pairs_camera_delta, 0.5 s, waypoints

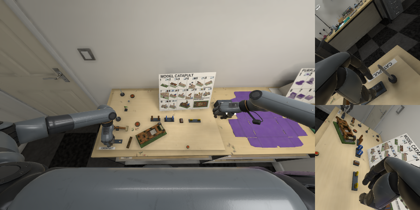R 390 72 663, 0 55 83, -91 -35 23, 19, tips 17 29 124, 25 64 125, 6 65 125, -13 40 67. L -313 230 702, 1 55 83, -1 -83 55, 21, tips 17 -28 124, 25 -66 125, 6 -66 124, -13 -40 67. Base. Head 0 56. Camera 773, 0 -56 -83

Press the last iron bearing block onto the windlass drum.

R: position x=+0 y=+0 z=+0 grip=-1 thumb thumb_x=+0 thumb_y=+0 thumb_z=+0 index index_x=+0 index_y=+0 index_z=+0 middle middle_x=+0 middle_y=+0 middle_z=+0 ring ring_x=+0 ring_y=+0 ring_z=+0 | L: position x=-4 y=+18 z=+24 rotation rx=-0.5 ry=-1.1 rz=+0.1 grip=+1 thumb thumb_x=+0 thumb_y=+1 thumb_z=+0 index index_x=+0 index_y=+1 index_z=+0 middle middle_x=+0 middle_y=+1 middle_z=+0 ring ring_x=+0 ring_y=+0 ring_z=+0 | base forward=+0 left=+0 turn_left=+0.0
